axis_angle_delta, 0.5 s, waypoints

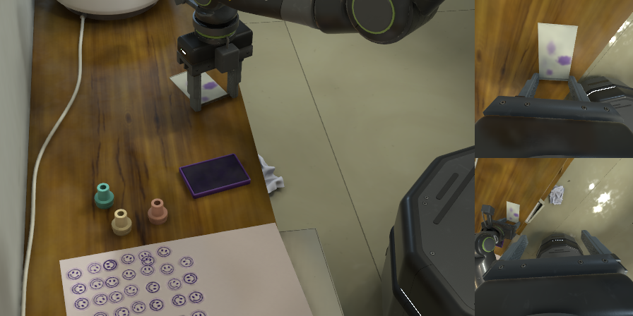R 575 17 276, 0 0 -100, 0 -100 0, 110. L 545 238 13, 0 0 -100, -37 -93 0, 60. Camera -54 1056 813, 41 -61 -68, -81 -58 4

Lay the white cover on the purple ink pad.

right position: 0.0 0.0 0.0; rotation: 0.64 -0.77 0.05 0.1
left position: -2.2 1.6 3.0; rotation: -0.01 0.01 1.00 13.9; gripper: 5.1
